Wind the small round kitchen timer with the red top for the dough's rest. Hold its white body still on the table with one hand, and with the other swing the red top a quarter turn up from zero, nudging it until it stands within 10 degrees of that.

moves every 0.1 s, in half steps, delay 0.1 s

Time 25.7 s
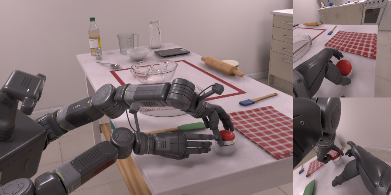C521 R527618469565536567575481437096t515488623i527643596m504606625r487607622l482532570e416619404 L554620475540590481453503412078t515500624i524407625m506407625r490459566l478461560e461598509

L493496501
hold
hold
L494498503
R497498500
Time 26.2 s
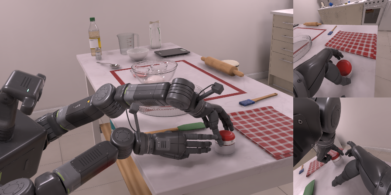C521 R527618469565536567575481437096t515488623i527643596m504606625r487607622l482532570e416619404 L554620475540590481453503412078t515500624i524407625m506407625r490459566l478461560e461598509

hold
Lt500495500i500505500m500506500
Lt500489500i500511500m500511500
Lt500488500i500512500m500512500
Lt500489500i500511500m500512500
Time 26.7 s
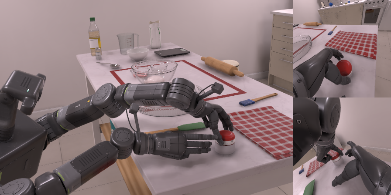C521 R527618469565536567575481437096t515488623i527643596m504606625r487607622l482532570e416619404 L554620475540590481453503412064t515493625i524414626m506414625r490459566l478461560e461598509

Lt500502500i500505500m500505500
Lt500497500i500501500m500502500
Lt501486499i499504499m500505498r500500498l501500498
Lt501476497i499508499m500508498r500500497
Lt501475497i499510499m500510498l501499497
